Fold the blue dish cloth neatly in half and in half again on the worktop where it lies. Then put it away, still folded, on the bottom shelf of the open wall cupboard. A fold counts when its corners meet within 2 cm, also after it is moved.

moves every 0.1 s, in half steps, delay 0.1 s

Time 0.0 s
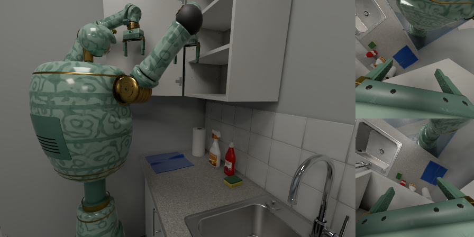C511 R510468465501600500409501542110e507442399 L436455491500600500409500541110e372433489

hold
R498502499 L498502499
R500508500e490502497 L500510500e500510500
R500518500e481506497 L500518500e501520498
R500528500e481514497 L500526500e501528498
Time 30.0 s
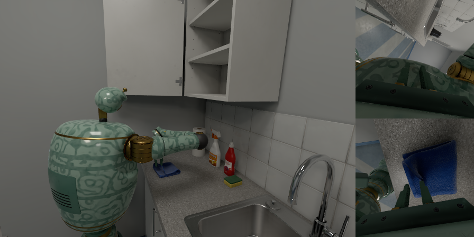C511 R472625499500600500590499544026e531567458 L443620458543526414528405486026e351621526

R564492537
R553500532
R531500518
R509500505
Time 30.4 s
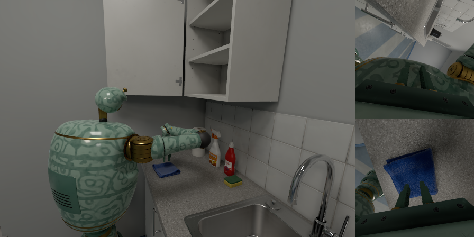C511 R485623507500600500590500544026e533564453 L443620458543526414528405486026e351621526

hold
R498500499
L500500500
hold
hold
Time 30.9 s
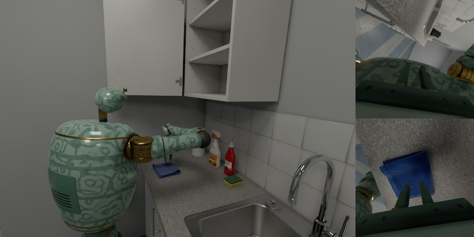C511 R486623507500600500590500544026e533564453 L443620458543526414528405486026e351621526

R498500499e497496501 Le497494496
Re498494499
R500500500e496492500 L498502499e496488491
Re496492500 Le496486491
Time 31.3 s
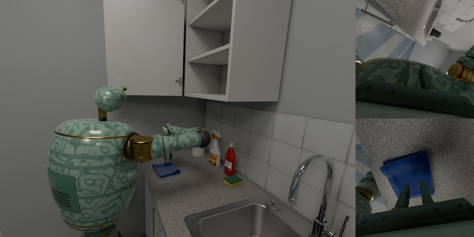C511 R486623507500600500590500544026e533563453 L443620458543526414528405486026e351620525

Re496490500 Le496482491
Re496490500 Le495482488
Re494488499 Le496478487
Re494486499 Le496476487
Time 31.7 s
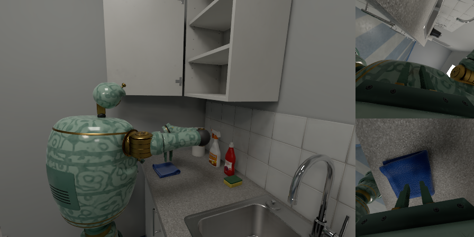C511 R486623507500600500590500544026e532561453 L443620458543526414528405486026e350617523

R500500500500500500500e494484499 Le496474487
Re492484498 Le497474485
Re492484498 Le497472485
R498500499e492482498 L499500497e497470483
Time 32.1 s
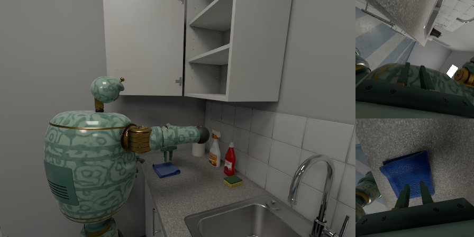C511 R486623507501600500590500544026e531558452 L443620459543526413528405486026e348611520

Re492482498 Le497468483
Re492480498 Le497468483
R500500500e492480498 Le499468484
Re492482498 Le501468485
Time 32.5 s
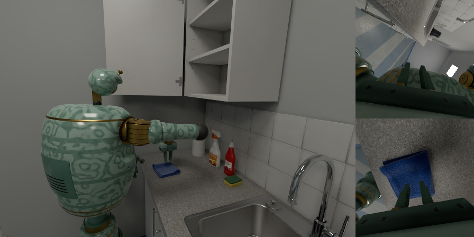C511 R486623507501600500590500544026e529553452 L443620458543525413528405486026e348605516

Re492482498 Le501468485
Re489480499 Le502468483
Re489480499 Le504468484
Re489482499 Le504468484
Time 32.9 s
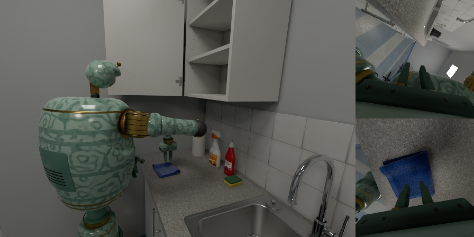C511 R486623507501600500590500544026e527549451 L443620458543525414528405486026e348598513

Re489482499 Le505468485
R500498500e489480499 L498500499e505468485
Re488482501 Le506468483
Re488482501 Le508468484
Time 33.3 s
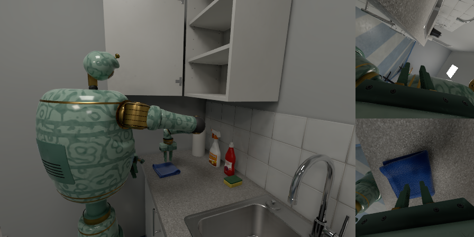C511 R486623507501600500590500544026e524545451 L443620458543525413528405486026e348590509

Re488482501 Le510466485
R498500499e488482501 Le510466485
Re486480502 Le513466484
R500500500e487482500 Le513466484
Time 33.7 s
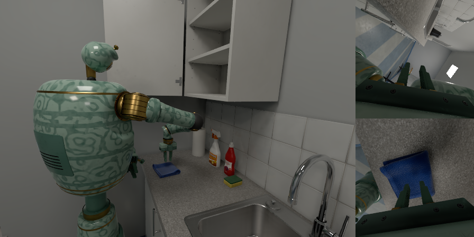C511 R486623507501600500590500545026e522541451 L443620458543525414528405486026e350583506

Re487482500 Le514466485
R500498500500500500500e486480502 Le515466483
Re486480502 L498500499e517466484
Re486482502 Le520466483
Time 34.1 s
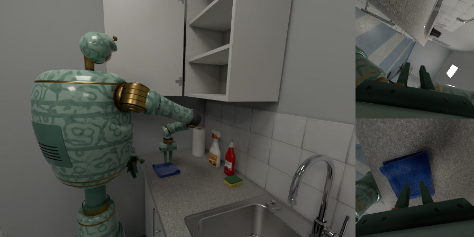C511 R486623507501600500590500544026e519537452 L443620458543525414528405486026e354576502

Re484482501 Le520466483
Re486484502 Le522468484
Re488486501 L500498500e518472487
Re491488500 Le517476489
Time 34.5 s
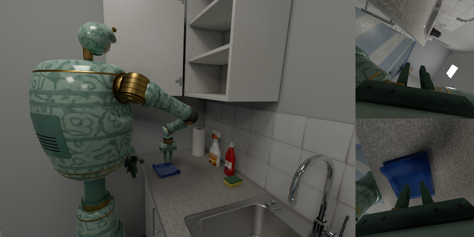C511 R486623507501600500589500545026e515533452 L443620458543525414528405486026e358568498

Re491490500 Le516480490
Re493490501 Le513482491
Re493492501 Le513484491
hold
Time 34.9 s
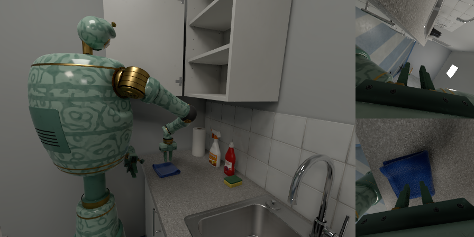C511 R486623507501600500589499545026e513530452 L443620458543525414528405486026e361563496

R500496500e496494500 Le509490496
Re496494500
hold
R498500499
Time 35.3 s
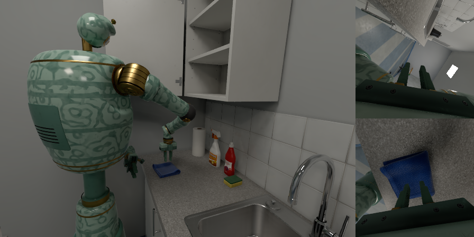C511 R486623507501600500589499545026e512529452 L443620458543526414528405486026e364561494

hold
hold
hold
R497504501504480509524
R496510500510458516500
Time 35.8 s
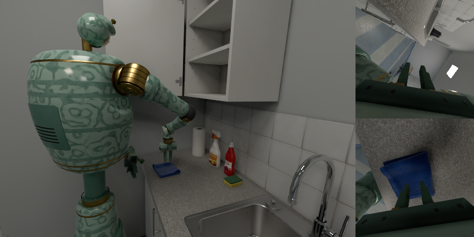C511 R486623508500600500588500547026e512529452 L443620458543526414528405486026e364561494

R496512500511452517500
R494512499513452518500
R494512499514452516500
R496516500517452515500
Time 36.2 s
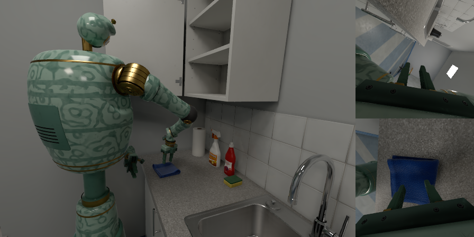C511 R484626508485599506566505575050e513531449 L443620458543526414528405486026e364560494

R494526499515456514500
R496536500514464512500
R496536500510480507500
R498530499
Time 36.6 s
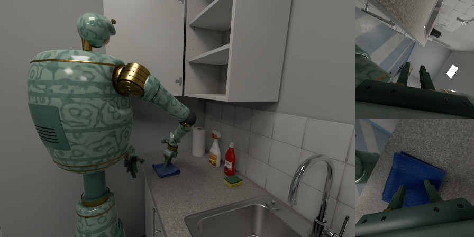C511 R484633507474596511541501591050e512535446 L443620458543526414529405486026e364560494

R498516499
hold
R500500500
hold
hold
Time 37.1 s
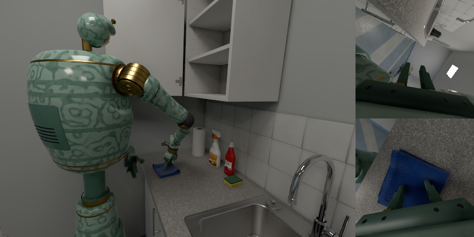C511 R483636508473596511540500592050e510538447 L443620458543526414528405486026e364560494

hold
R500502500
R500504500
R498504499
hold
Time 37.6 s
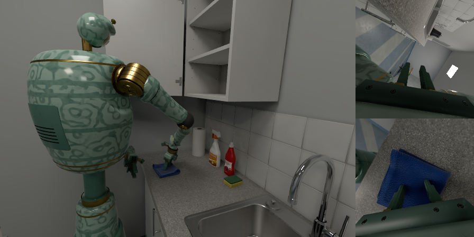C511 R483636508473596511540500592050e509538447 L443620458543526414528405486026e364560494

hold
hold
R500502500
hold
R498502499
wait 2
R500502500
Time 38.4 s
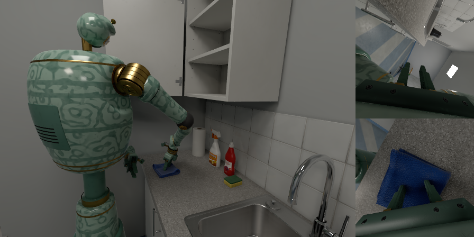C511 R483637508473596511540500592050e509538447 L443620458543526414528405486026e364560494

hold
hold
R500502496
R500502478
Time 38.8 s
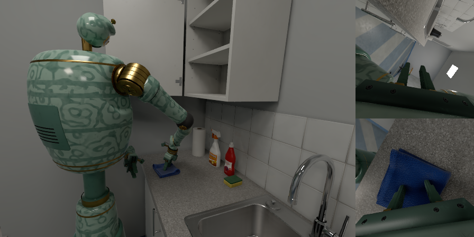C511 R483637508473596511540500592050e509538447 L443620458543526414528405486026e364560494

R501504458
R502504438500502500500
R503502423500504500500
R503504419498504499500
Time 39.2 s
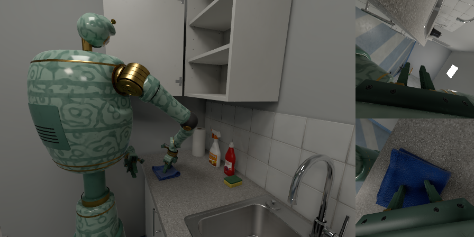C511 R484637498473596512541500591050e513537441 L443620458543526414528405486026e364560494

R502504418498504499500
R502504418
R502504418500504500500
R502504418
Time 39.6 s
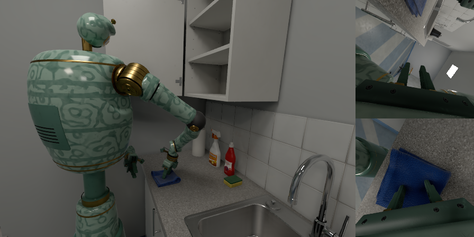C511 R484637481474596513543500590050e521535428 L443620458543526414528405486026e364560494

R502504416498504499500
R503504419
R502504418497504501500
R502506416
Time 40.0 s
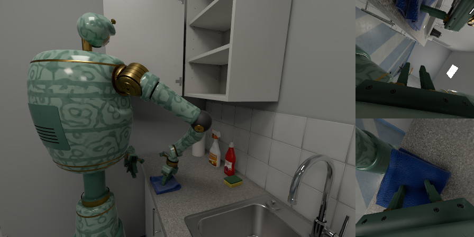C511 R484637464475596513545500589050e525533416 L443620458543526414528405486026e364560494

R502506416500504500500
R502504416
R503504419498504499500
R503504423
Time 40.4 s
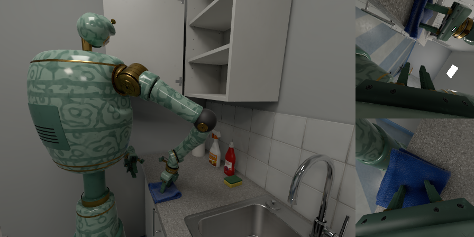C511 R485637446475596514548500588050e526529403 L443620458543526414528405486026e364560494

R502504429498504499500
R500504442
R500504455
R501504471
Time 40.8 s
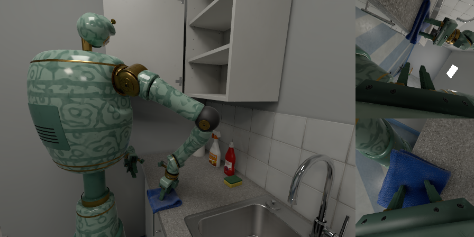C511 R485637433475596514550500587050e527526394 L443620458543526414528405486026e364560494

hold
hold
hold
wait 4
R499490497
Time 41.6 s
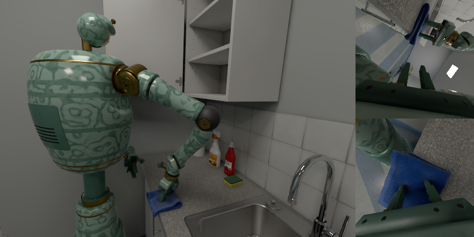C511 R485637431475596514550500587050e527525393 L443620458543526414528405486026e364560494

R499474497
R501458498
R499450497501504503500
R493458487502526514500
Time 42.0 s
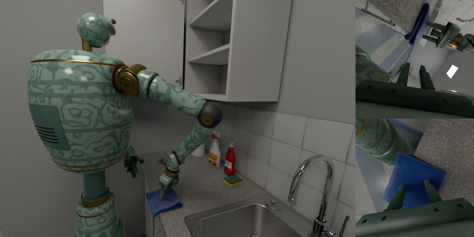C511 R485630431475596514550500587050e528521391 L443620458543526414528405486026e364561494

R485468477502550526500
R481474470502560532500
R481476470501560534500
R481476470497560537500
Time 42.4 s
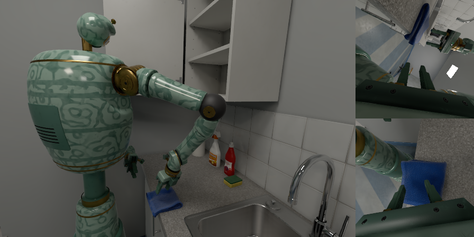C511 R482623426465590526577512563050e528514384 L443620458543526414528405486026e364560494

R481474472495558540500
R481474475495554540500
R482476473494552542500
R480478469492554543500
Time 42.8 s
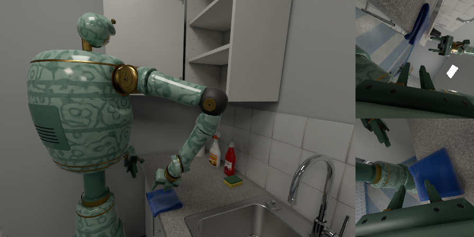C511 R478617420454579541589539524050e528509379 L443620458543526414528405486026e364560494

R479480471488554541500
R481482472486556536500
R479484476485558530500
R477490479485562521500
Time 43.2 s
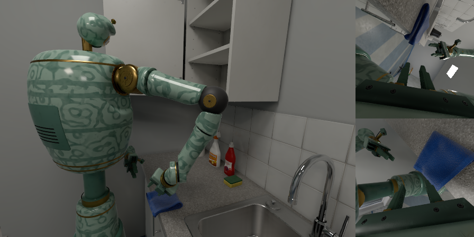C511 R474613414453570554575564483050e527508377 L443620458543526414528405486026e364560494

R480498483487564509500
R482508486489566495500
R488516489492566480500
R492522494494562468500
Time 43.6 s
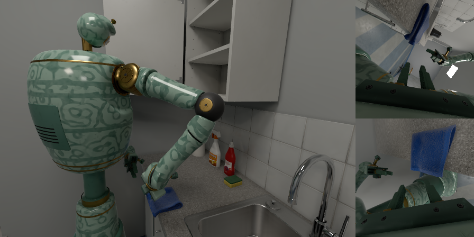C511 R470613410481574565555563445050e524513373 L443620458543526414528405486026e364560494

R493526496498558461500e431590465
R494528499505558460500
R494528499510560463500
R494524499519560467500
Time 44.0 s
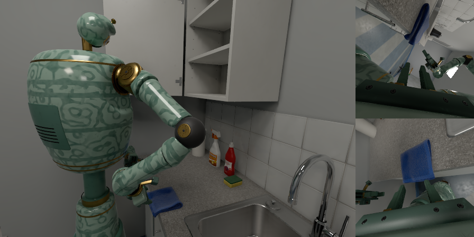C511 R469619409531571563542550424050e509531365 L443620458543526414528405486026e364560494

R491524500528558472500
R490524502538556479500
R490522502545552487500
R486520502550544494500
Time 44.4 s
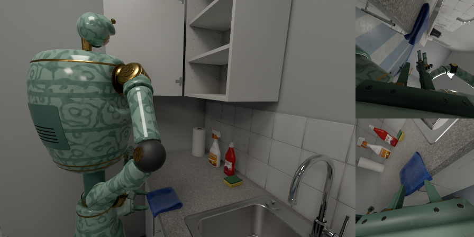C511 R467624410568548556518563424050e481547358 L443620458543526414528405486026e364560494

R486518502555538501500
R486518502559534508500
R487520503562530511500
R491524504563526512500
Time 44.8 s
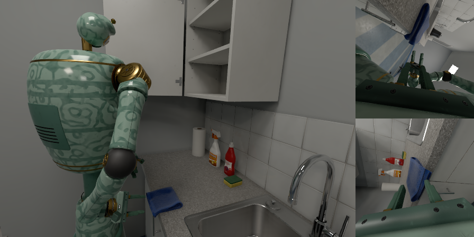C511 R463628410582526551499589455050e458554362 L443620458543526414528405486026e364560494

R495530504563522509500
R504540506542516506500
R511546505518508505500
R513532502507502504500
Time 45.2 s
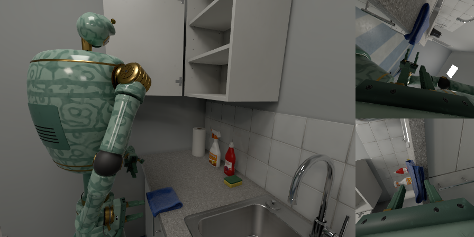C511 R463636412588512547490599492050e442561376 L443620458543526414528405486026e364560494

hold
R501502498
hold
R498500499500500500535
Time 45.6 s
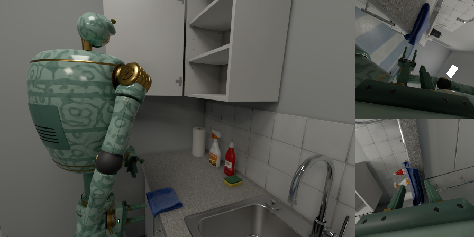C511 R465638412588512547489599494050e441564383 L443620458543526414528405486026e364560494

R495498504
R493496510
R498498508
R508500506
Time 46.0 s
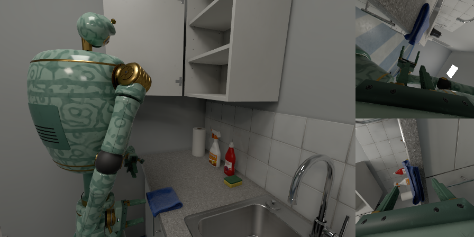C511 R463638414588512547489599495085e440564383 L443620458543526414528405486026e364560494

R519500512
R527502514
R532502516
R533502519
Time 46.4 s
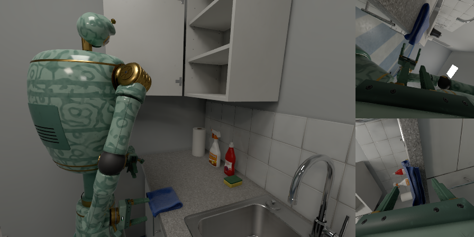C511 R468638416588512547489599494085e443564382 L443620458543526414528405486026e364560494

R532502516
R527500514
R521500511
R516500508
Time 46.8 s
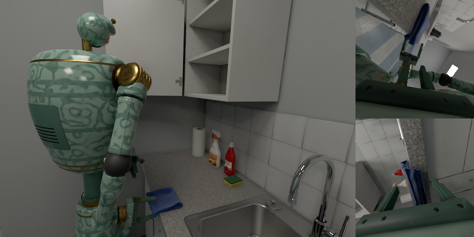C511 R474639419588512546489599494085e448564381 L443620458543526414528405486026e364560494

R509500505
hold
hold
hold
R500500500500500500460
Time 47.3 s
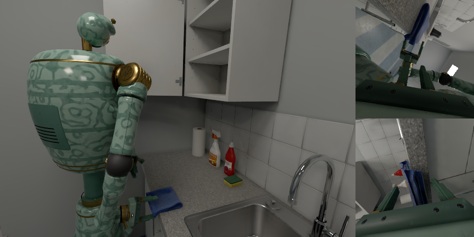C511 R476639420588512547489599494085e450565381 L443620458543526414528405486026e364560494

R500500500500500500460
R500498500500500500460
R500498500500500500460
R500500500500500500490
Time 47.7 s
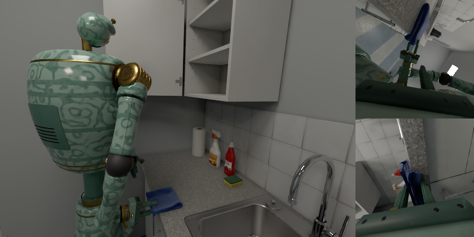C511 R476639420588512546489599494018e450565381 L443620458543526414528405486026e364560494

R498502499499500502494
R500500500499500502490
R500500500500500500493
R500502500500500500493
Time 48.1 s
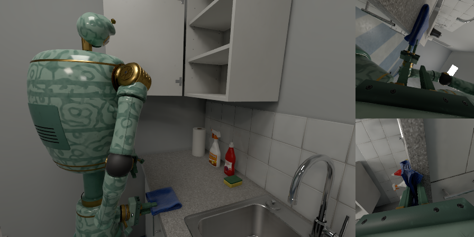C511 R476639420588512547489599494013e450564380 L443620458543526414528405486026e364560494

R500502500499500502494
R500502500499500502494
R500502500500500500495
hold
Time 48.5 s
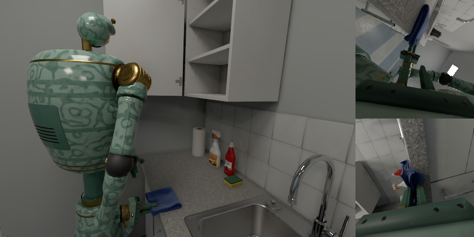C511 R476639420588512547490599494011e450565381 L443620458543526414528405486026e364560494

R500502500499500502500
hold
hold
R505468503e532486460
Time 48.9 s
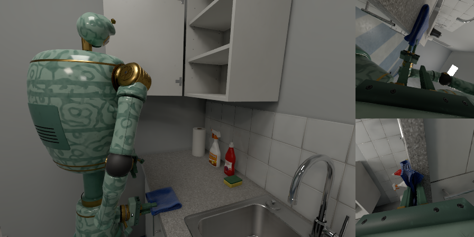C511 R476639420588512547490599494011e450565381 L443620458543526414528405486026e364560494

R512432506
R518406514
R522390527502498496500
R528392550
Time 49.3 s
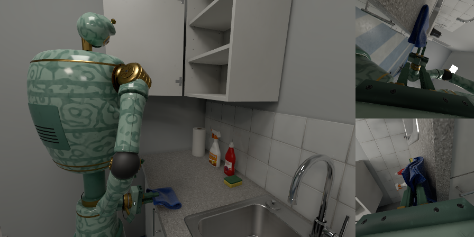C511 R479623423588514546488599493011e459559368 L443620458543526414528405486026e364560494

R534402574505500496500e558486492
R539414587505500496500
R539422594503498495500
R541428600503498495500
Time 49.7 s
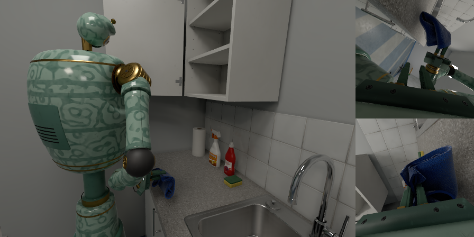C511 R486603439588511546490599494011e471555365 L443620458543526414528405486026e364560494

R542434598
R537430595504500497500e537518550
R534424592
R532416586502500496500
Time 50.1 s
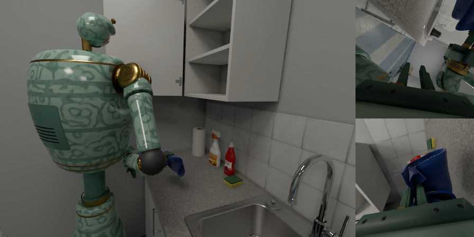C511 R495588460588509546492600496011e479559374 L443620458543526414528405486026e364560494

R527406579
R521400569503502499500e519514555
R518396561e517514560
R517392556501502498500e512512564
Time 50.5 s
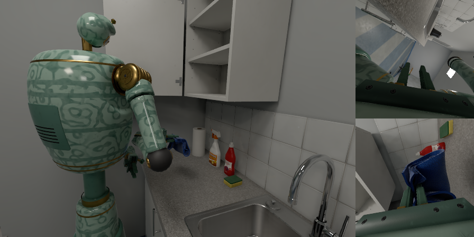C511 R501568477589508545493600497011e484562386 L443620458543526414528405486026e364560494

R513388549501502498500e505512570
R509384545e498512578
R507384539501502498500e494510587
R505380534500504500500e489506600
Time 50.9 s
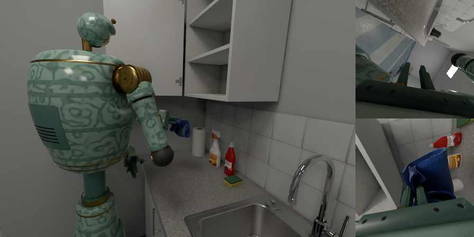C511 R504543488590508543493600496011e485565402 L443620458543526414528405486026e364560494

R502382530e485498609
R501380530502502501500e482490619
R502380528e480476627
R502382528500504500500e479462629
